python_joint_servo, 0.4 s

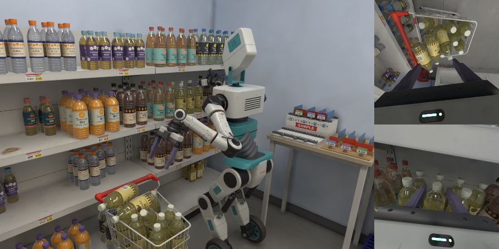R joints 62 22 -40 129 12 -96 45, 562 -93 1139, 97 16 -20, 16 -99 0, 66. L joints -57 18 94 134 -122 100 -121, 44 625 866, 12 43 -90, -98 -11 -19, 106. Torso joints 280. Base. Camera -947 1375 1423, 70 -66 -28, -68 -73 3
right.servo_j([1.075, 0.386, -0.703, 2.258, 0.205, -1.671, 0.786])
right.gripper.move(0.066)
left.servo_j([-0.990, 0.309, 1.633, 2.336, -2.135, 1.748, -2.114])
left.gripper.move(0.106)
torso.move(0.280)
base.move(0.000, 0.000, 0.000)

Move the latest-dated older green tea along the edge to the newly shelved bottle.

right.servo_j([1.079, 0.369, -0.706, 2.125, 0.194, -1.543, 0.759])
right.gripper.move(0.026)
base.move(0.000, 0.000, -0.001)
